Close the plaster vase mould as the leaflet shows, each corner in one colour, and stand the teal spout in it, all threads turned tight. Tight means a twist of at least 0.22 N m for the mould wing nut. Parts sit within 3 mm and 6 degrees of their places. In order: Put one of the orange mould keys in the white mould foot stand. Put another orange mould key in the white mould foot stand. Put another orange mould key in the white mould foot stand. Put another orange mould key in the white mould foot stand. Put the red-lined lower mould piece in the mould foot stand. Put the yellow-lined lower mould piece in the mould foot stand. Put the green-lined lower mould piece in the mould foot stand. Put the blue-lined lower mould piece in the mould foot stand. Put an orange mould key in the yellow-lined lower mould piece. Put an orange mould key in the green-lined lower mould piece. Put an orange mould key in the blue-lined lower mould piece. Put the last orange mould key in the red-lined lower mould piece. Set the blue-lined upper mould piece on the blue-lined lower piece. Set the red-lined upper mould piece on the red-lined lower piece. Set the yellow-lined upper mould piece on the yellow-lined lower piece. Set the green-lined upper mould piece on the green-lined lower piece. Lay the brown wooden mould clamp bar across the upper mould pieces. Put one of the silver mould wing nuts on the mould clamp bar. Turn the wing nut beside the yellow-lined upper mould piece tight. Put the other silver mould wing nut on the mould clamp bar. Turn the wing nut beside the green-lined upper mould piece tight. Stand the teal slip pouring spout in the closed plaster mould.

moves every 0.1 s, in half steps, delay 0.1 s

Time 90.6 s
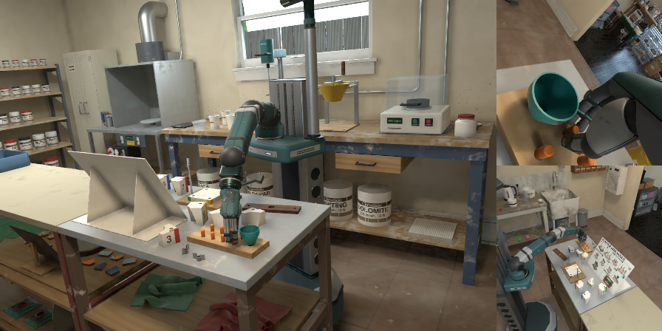C515 R478625506497600500482500402010t515534625i523560625m506560625e500550619

Rt500505500i500495500m500495500
Rt500500499i500494500m500499500
Rt500500499i500494499m500500499
Rt500506498i500498499m500496498
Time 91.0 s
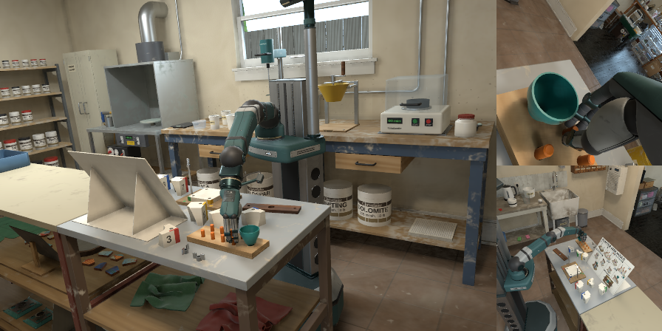C515 R478625506497600500482500402005t515536625i524555626m506557626e500550619

Rt501511497m500495498
Rt501510498
Rt501508498
Rt500506498i499497498
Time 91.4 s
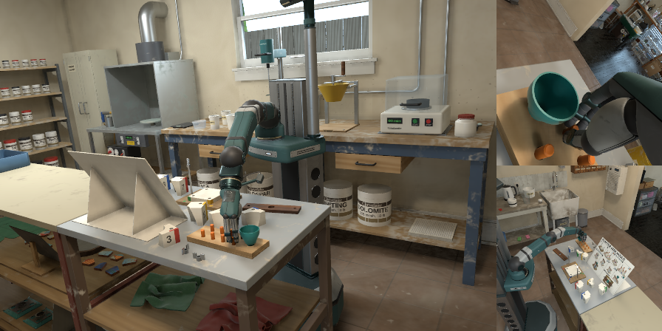C515 R478625506497600500482500402003t516538624i524555626m507557626e500550619

Ri499497499
hold
hold
R499482502
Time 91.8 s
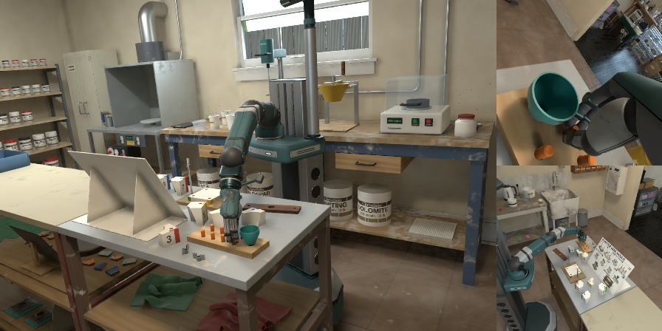C515 R478625506497600500482500402003t516537624i524555625m507557626e500550619

R498466504
R496464511
R492470523500502500500
R484466550501504498500
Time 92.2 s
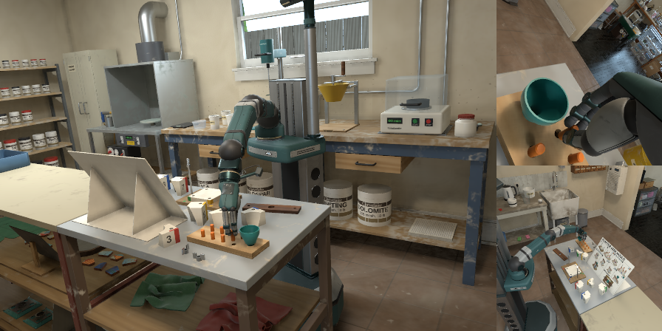C515 R478619508497600500482500402003t516537624i524555625m507557626e499545620

R477462576503506499500
R473460595503508499500
R469466602503510499500t500508498i499497499
R471470603503510499500t500509498m500495498
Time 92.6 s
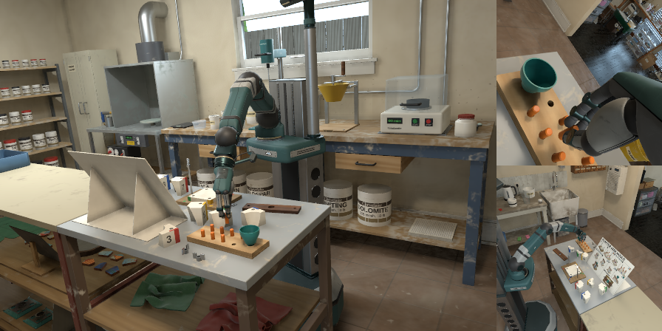C515 R473611525498600501477500403003t516537624i524555625m507557626e498524629

R470474605503510499500i499496499m500494498
R469478606503510499500
R468480608504510500500i499496498
R471484607504510500500m499494497
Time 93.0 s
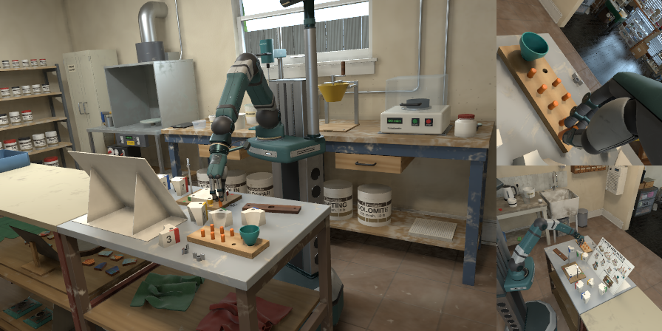C515 R467606548498600502469501405003t516538625i524555626m507557626e498506643

R471486607503512499500
R468486608504514497500
R467486607504514497500
R465484606504516497500
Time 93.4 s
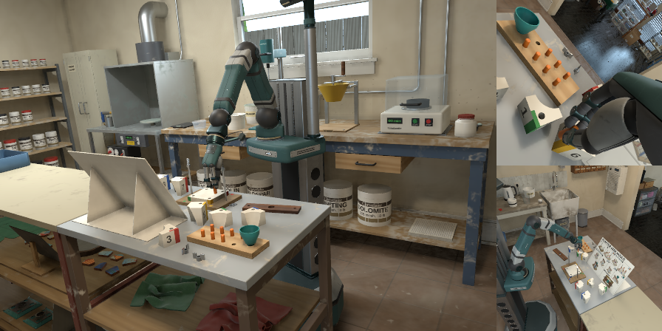C515 R461603571499600503460502408003t516538625i524554625m506556626e498495658

R463482605504516497500
R467486603503516499500
R475496600503514499500
R496514596502512501500
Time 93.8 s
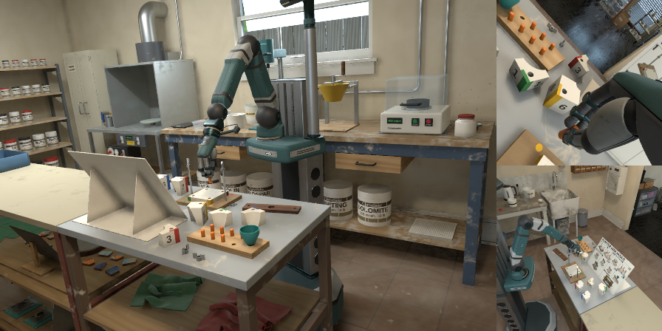C515 R455600593500600504449503414003t516538625i524554625m506556626e500488672

R518534592499508502500
R534550584498504504500t500508497i499498499m500495498
R540560572498500504500t500507498m500496498
R531556551499500502500
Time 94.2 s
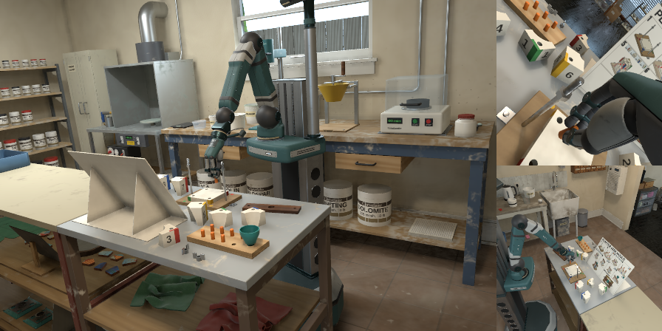C515 R460608612499600502445501416003t516538625i524555625m507557626e504485681

R519544531499500502500
R508526514
hold
R500500500
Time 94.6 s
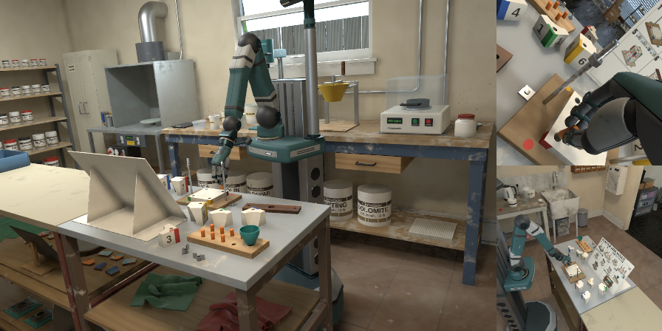C515 R464616618498600501446500416003t516537625i523555625m507557626e502486678

hold
hold
R501502498504492505500
R502506496506482510500
R504508497507478513500
